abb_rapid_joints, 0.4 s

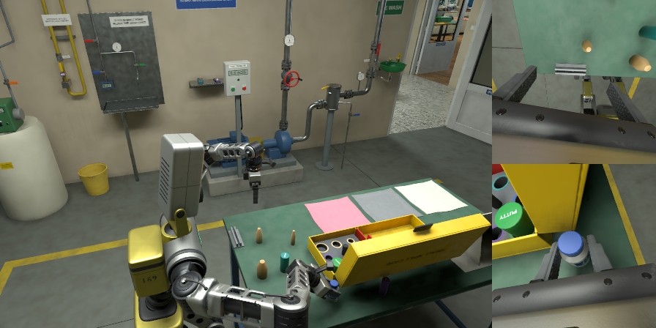R joints 107 43 -125 111 -142 55 95, 560 -196 59, 74 -2 -67, -3 -100 0, 41. L joints 115 51 -84 104 -67 110 46, 391 221 252, 0 0 -100, -21 -98 0, 110. Torso joints 366. Base. Camera 27 -861 1037, 26 83 -49, 95 -30 -2
T_ROB_R: MoveAbsJ [106.5,43.3,-124.9,111.2,-142.0,54.9,94.9], vmax, fine, tool0;
T_ROB_R: g_MoveTo 40.5;
T_ROB_L: MoveAbsJ [114.9,50.7,-84.4,104.3,-67.4,109.6,46.1], vmax, fine, tool0;
T_ROB_L: g_MoveTo 110.0;
Set_torso [366.3];
Set_base [0.0,0.0,0.0];

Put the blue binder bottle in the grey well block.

T_ROB_R: MoveAbsJ [112.3,43.8,-124.0,115.7,-136.2,59.0,94.0], vmax, fine, tool0;
T_ROB_R: g_MoveTo 30.5;
T_ROB_L: MoveAbsJ [114.9,50.7,-84.5,104.4,-67.5,109.5,46.1], vmax, fine, tool0;
Set_base [0.2,0.0,0.0];
